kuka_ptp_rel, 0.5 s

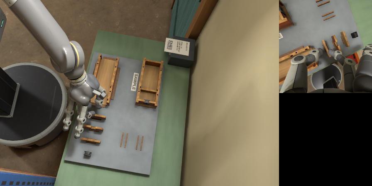R joints -9 27 -34 117 6 25 87, 571 -237 98, 24 -27 -93, -57 -82 9, 15, tips 0 -20 175, 30 123 159, 0 18 178, -30 124 158. Torso joints 726. Base. Camera 672 -510 969, 8 37 -93, 100 2 9

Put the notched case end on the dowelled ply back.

PTP_REL {A1 25.60, A2 -1.74, A3 18.58, A4 -0.67, A5 18.17, A6 -5.03, A7 -43.86}
GRIP(14.8)
SET_index({index_x 0.0, index_y 1.0, index_z -1.0})
SET_ring({ring_x 0.0, ring_y 1.1, ring_z -1.2})
